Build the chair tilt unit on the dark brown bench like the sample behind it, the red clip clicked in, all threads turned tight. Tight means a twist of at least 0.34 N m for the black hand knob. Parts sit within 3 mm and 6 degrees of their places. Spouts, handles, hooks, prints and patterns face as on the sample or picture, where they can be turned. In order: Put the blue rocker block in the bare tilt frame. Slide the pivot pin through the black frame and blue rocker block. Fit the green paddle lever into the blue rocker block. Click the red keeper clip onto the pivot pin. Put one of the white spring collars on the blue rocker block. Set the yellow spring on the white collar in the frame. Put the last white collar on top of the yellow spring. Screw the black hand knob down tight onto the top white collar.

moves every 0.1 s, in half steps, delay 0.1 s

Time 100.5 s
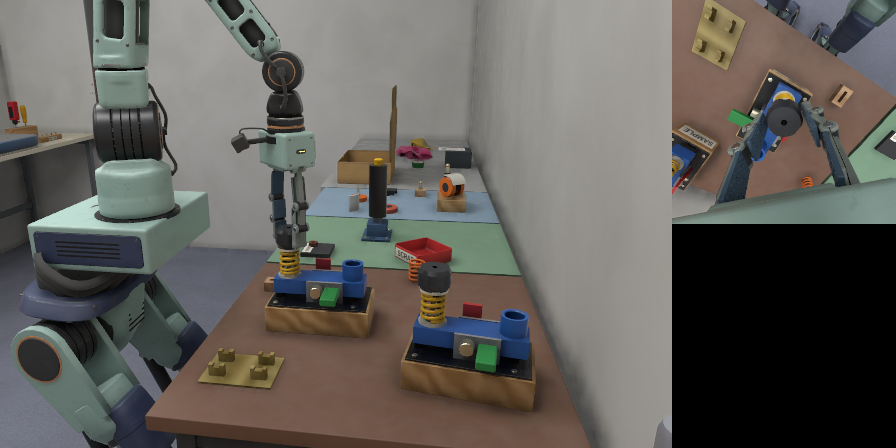C517 R483576489500600500442500581058e423442490

R500500500500476502500
R500502500500434502500
R500502498502404500500
R498500500502394500500e498502489
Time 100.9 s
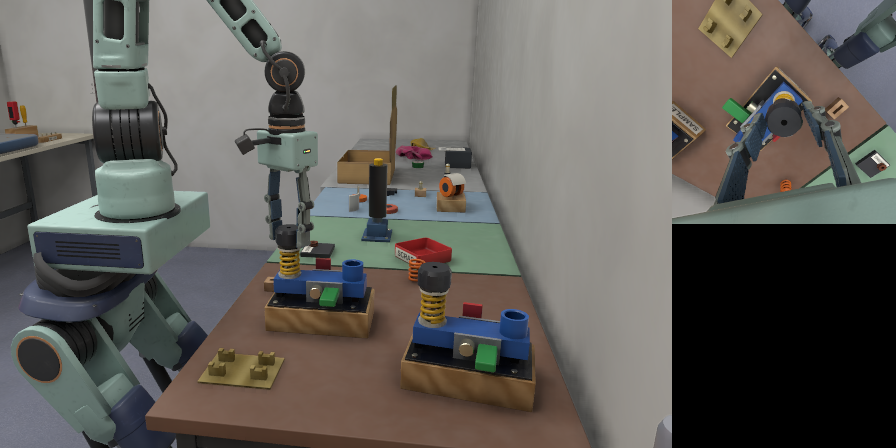C517 R483577489499600500409499541058e423442487

R498500500500394500500
R500500500500392500500
R500500500502394500500e500506451
R500500500502394500500
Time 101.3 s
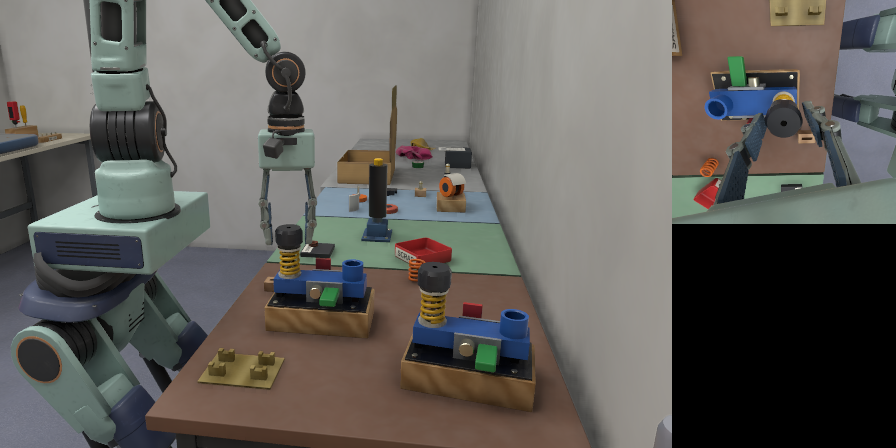C517 R483577489499600500404499472058e423443480

R500500500500394500500
R500500500500394500500
R500500500502394500500e503526413
R500500500502394500500
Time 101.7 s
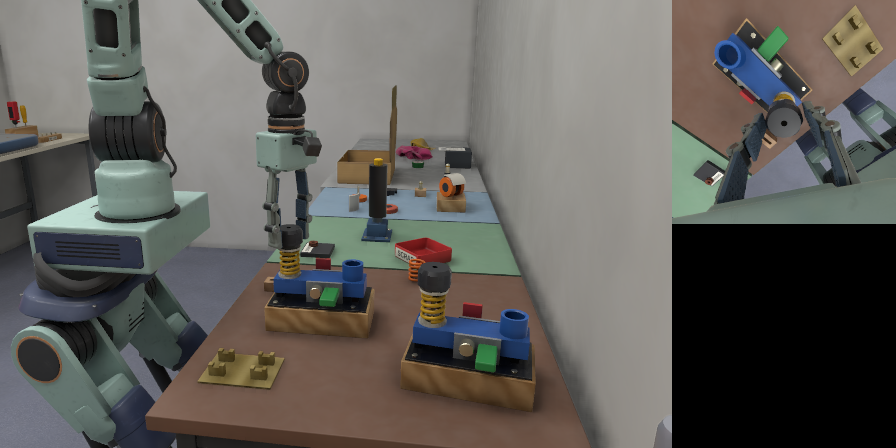C517 R483577489499600500454500411058e423448464

R500500500500394500500
R500500500500394500500e508542418
R500500500500396500500
R500500500502396500500
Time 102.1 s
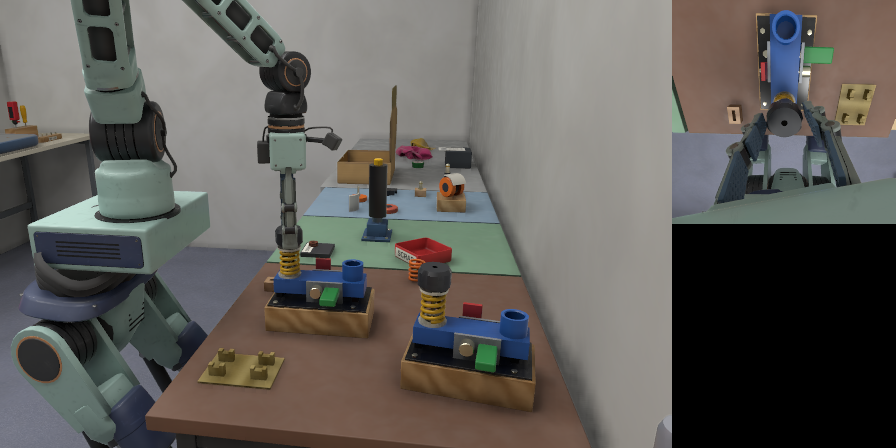C517 R483576489499600500541500409058e425456447

R500500502502394500500e514556427
R500500500500394500500
R500500500500394500500e518558440
R500502500500392500500
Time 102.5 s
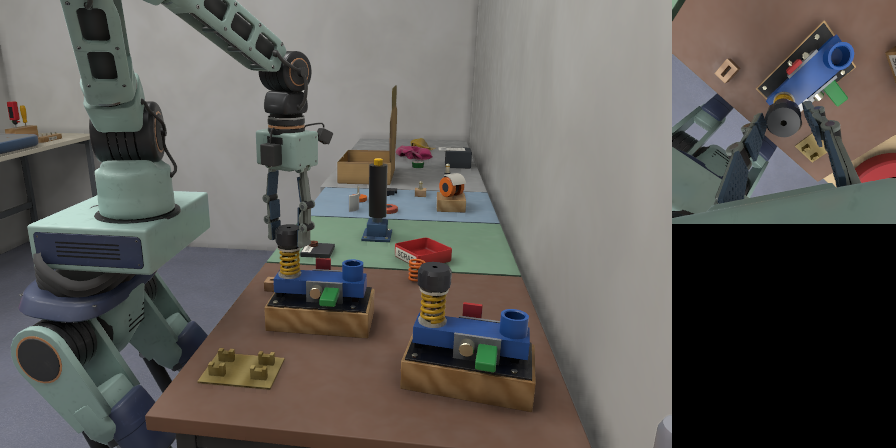C517 R483576489499600500591501458058e428469432

R500502498500394500500e519558450
R500500500500394500500
R500500502500394500500e519558459
R500500500500394500500
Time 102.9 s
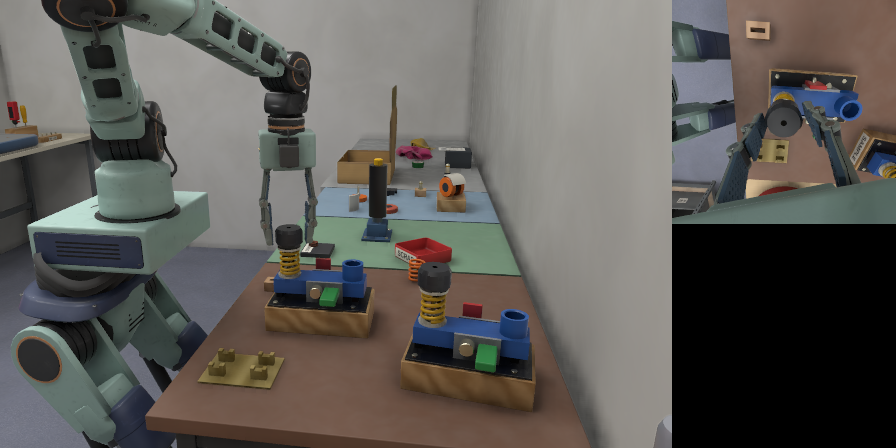C517 R483576489499600500593501536058e432482422

R500500500500396500500e518558467
R500500502502396500500
R500500500500414500500
R500500498500454500500
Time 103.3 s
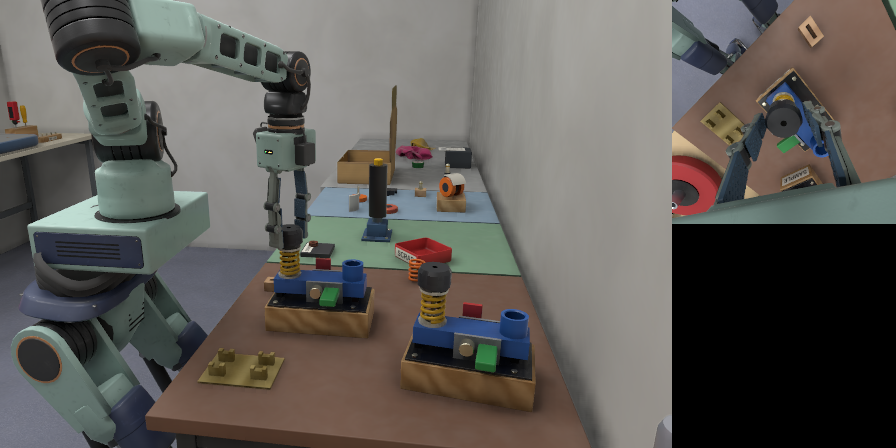C517 R483576489499600500541500591058e436493416

hold
hold
R500500500500502500486
hold
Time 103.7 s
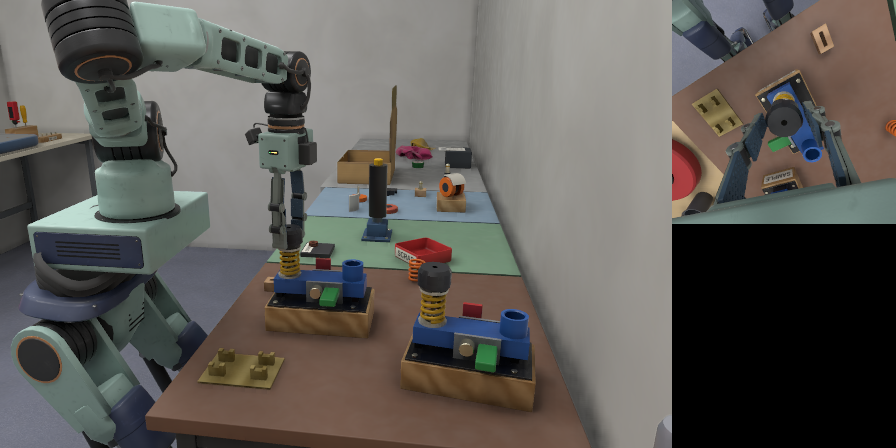C517 R483576489499600500540500592056e436494416

hold
hold
hold
hold
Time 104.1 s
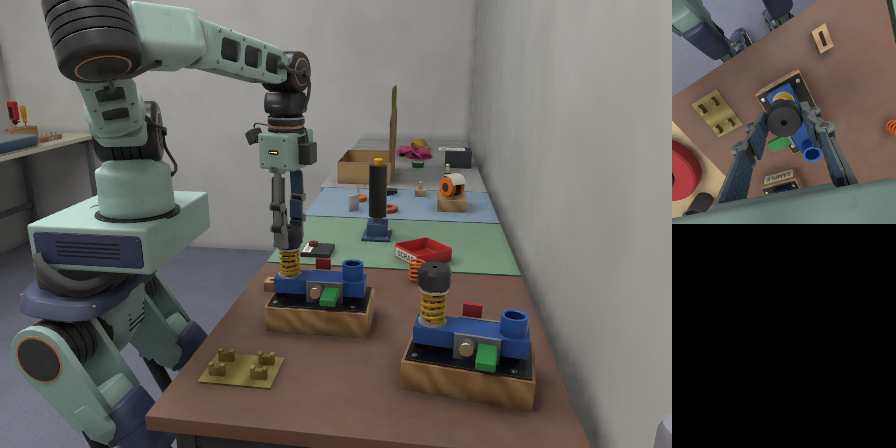C517 R483576489499600500540500592048e436494416

R500500500500520500494e499494504
R500500500498562500500
R500500500498594500500e486452522
R500500500498606500500
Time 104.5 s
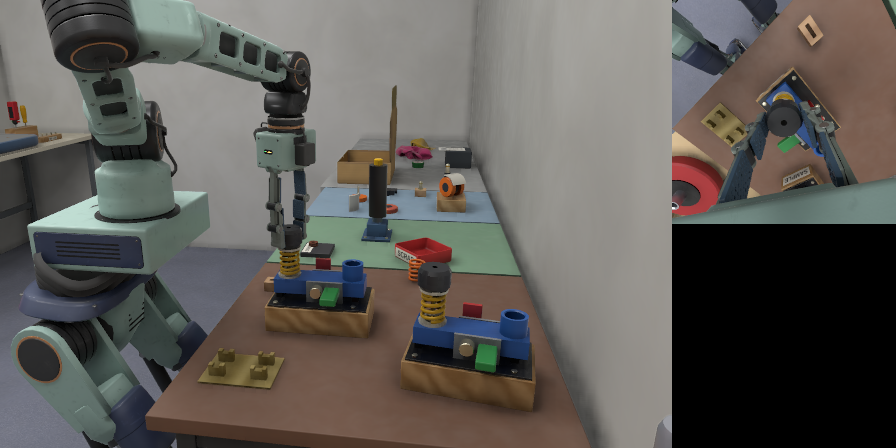C517 R483576489500600500573500569048e434488418

R500500500498608502500e486440534
R500502500498606502500
R500502500498606502500e489440543
R500502500498606502500
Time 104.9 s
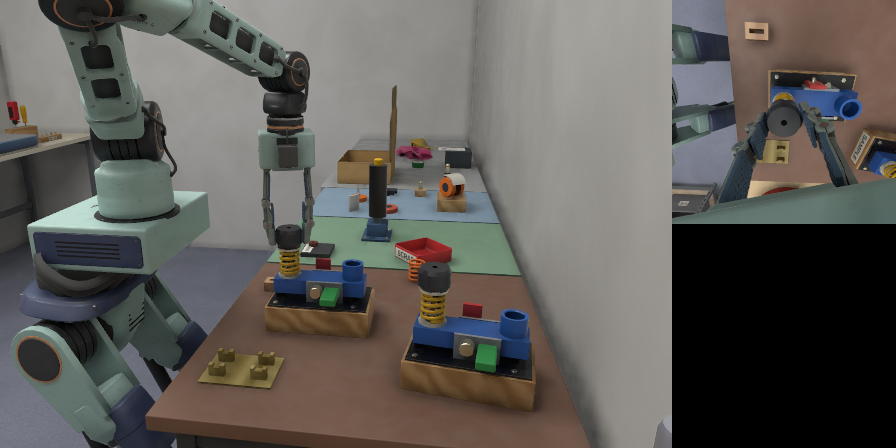C517 R483577489500600501600500495048e430475426

R500502500498608502500e489440553
R500502500500608502500
R500502500500606502500
R500502500500606502500e493446566
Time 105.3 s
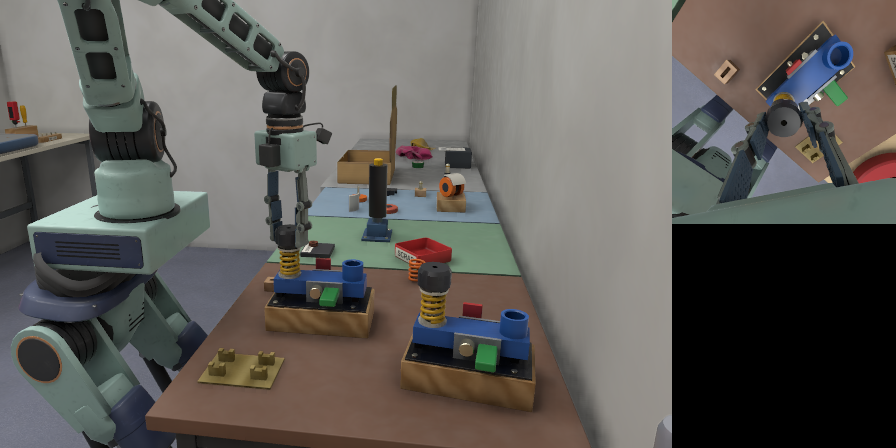C517 R483577489500600500566500425048e426462438

R500502500500608502500
R500502500500608502500
R500502500500604502500e496460572
R500502500500604502500
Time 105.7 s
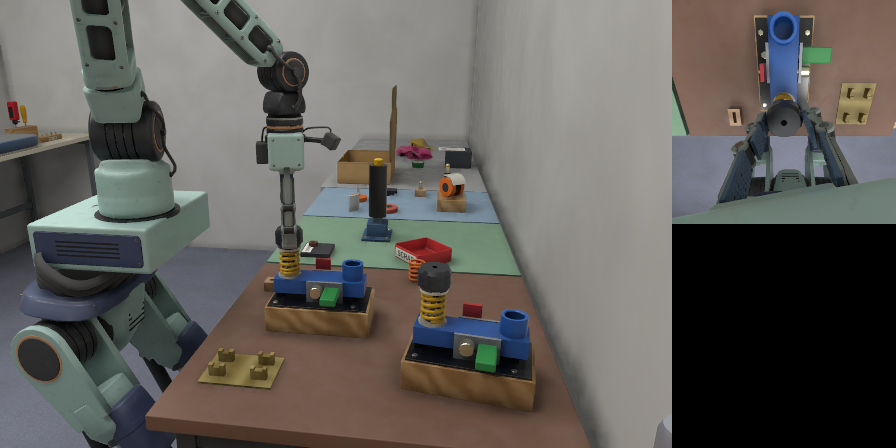C517 R483577489500600500482500402048e424452454

R500502500500608502500
R500502500500608502500
R500502500500606500500e499478577
R500502500500606500500
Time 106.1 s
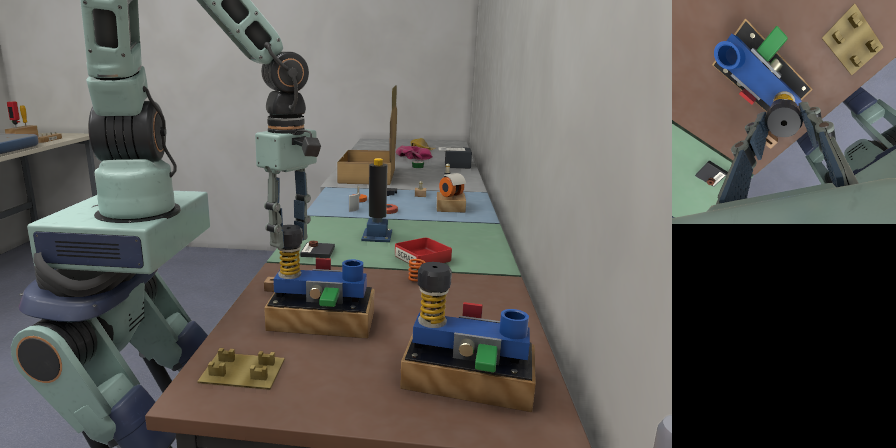C517 R483577489499600500416500446048e423445472

R500502500498606500500
R500502500498606500500
R500502500498608502500
R500502500498606502500
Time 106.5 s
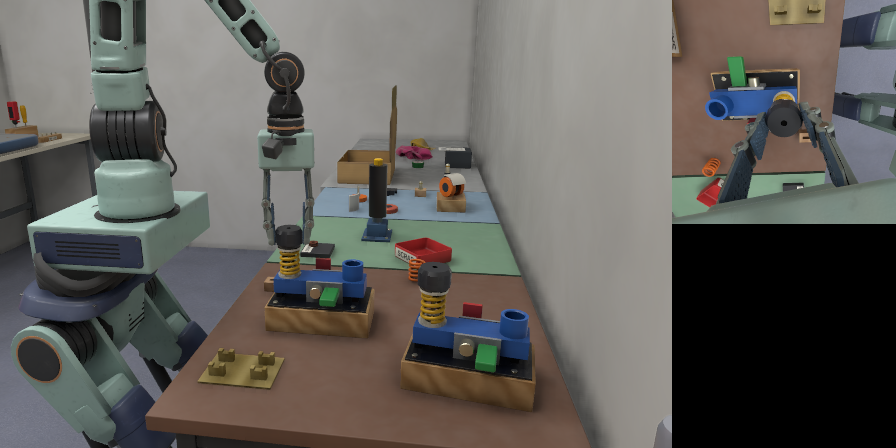C517 R483577489500600501401500513048e423443485

R500502500498606502500
R500502500498604502500
R500502500500586502500
R500502500500544502500
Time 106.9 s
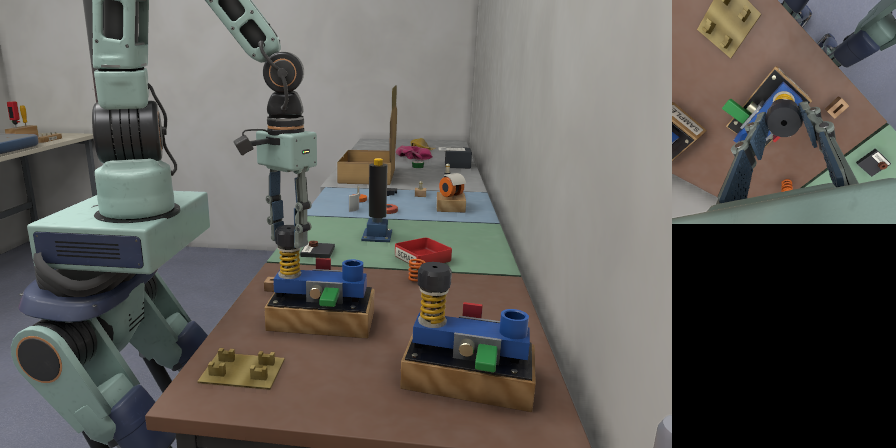C517 R483577489500600500439500580048e423442489

hold
hold
R500500500500500500500
hold
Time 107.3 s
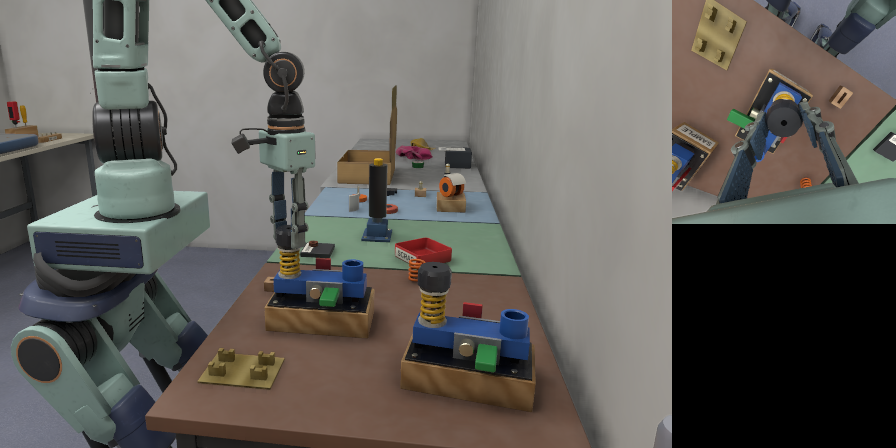C517 R483577489500600500442500581048e423442489

hold
hold
R500500500500500500500
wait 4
R500500500500500500510
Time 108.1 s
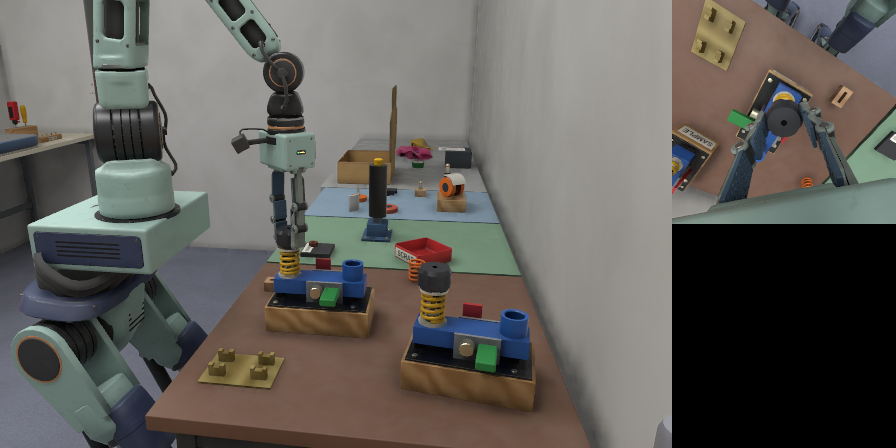C517 R483577489500600500442500581048e423442489

hold
hold
hold
R500500500500472500500
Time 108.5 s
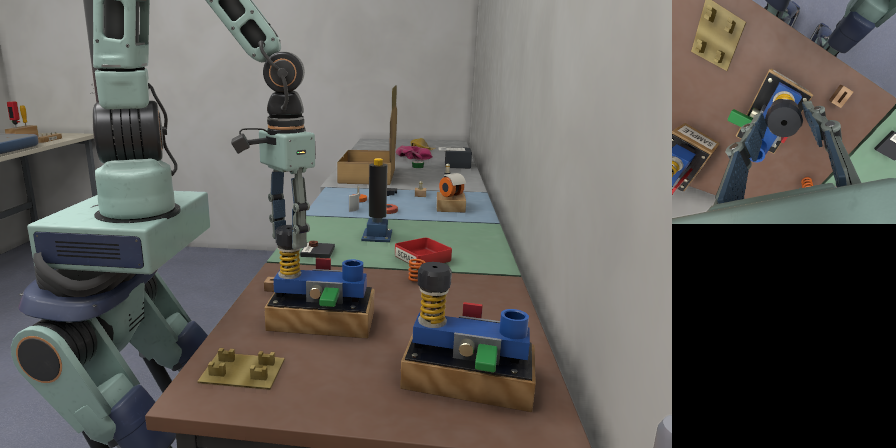C517 R483577489500600500442500581058e423442489

R500502500500428500500
R500502500502402500500
R500502500502394500500e502502476
R500500500500394500500
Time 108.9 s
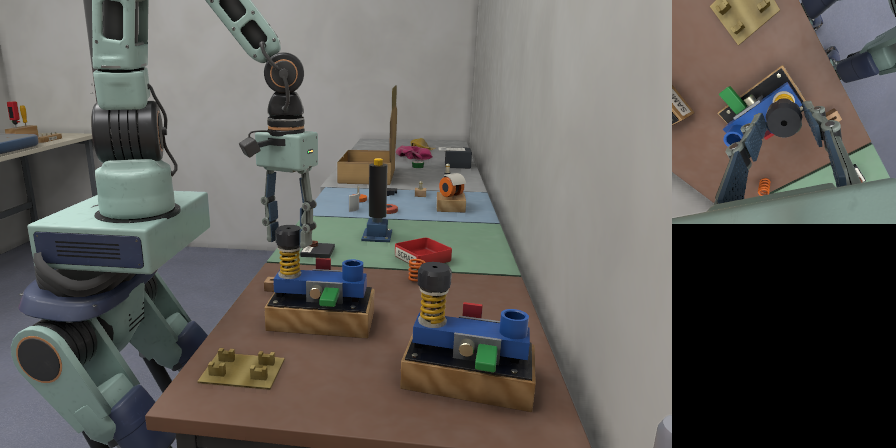C517 R483577489500600501405499530058e423443485

R500500500500392500500
R498500500500392500500
R500500500500394500500
R500500500500396500500e502520419
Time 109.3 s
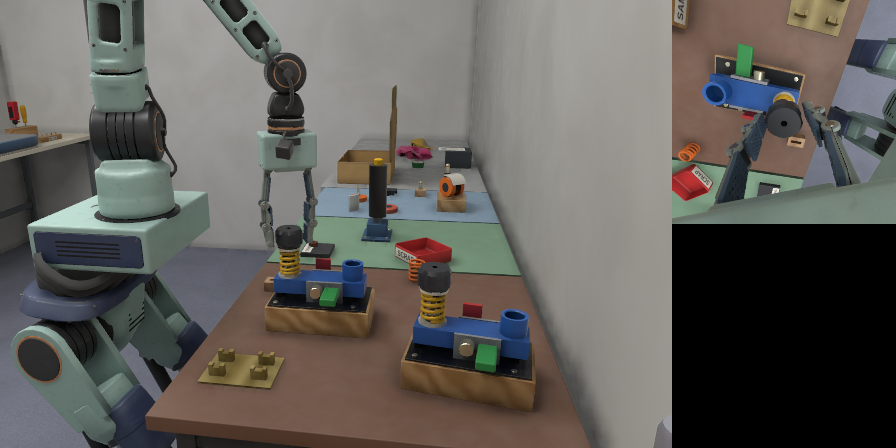C517 R483577489500600500418499443058e423444475

R500500500502396500500
R500500500502394500500
R500500500500396500500
R500500500500394500500e508542418
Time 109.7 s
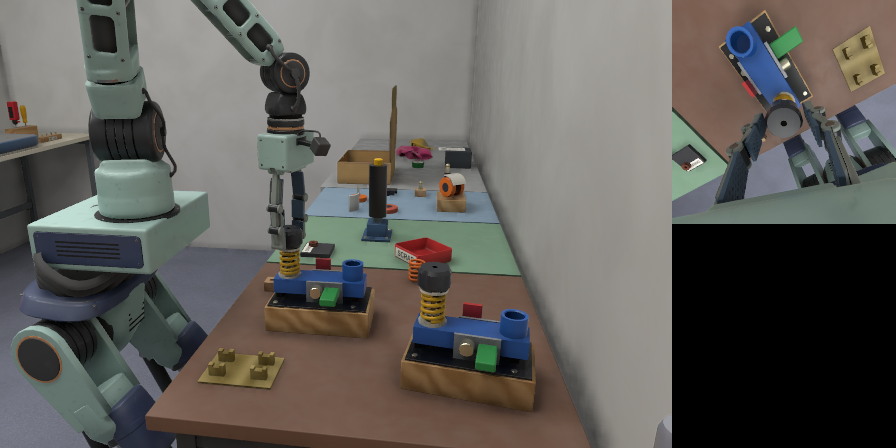C517 R483577489500600500485500401058e424451457

R500500500500394500500
R500500500500396500500
R500500502500394500500e515554425
R500500500500396500500
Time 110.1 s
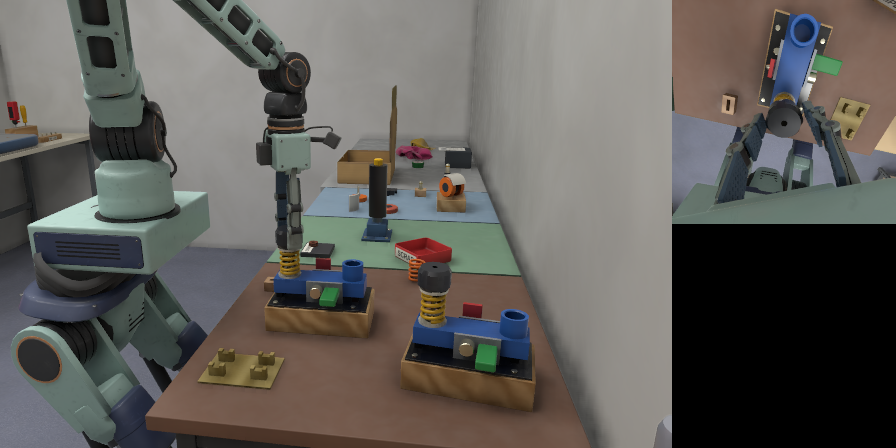C517 R483577489500600500552500415058e426461439

R500500500502394500500
R500500500500394500500e518560444
R500502500500394500500
R500502500500394500500e520560455
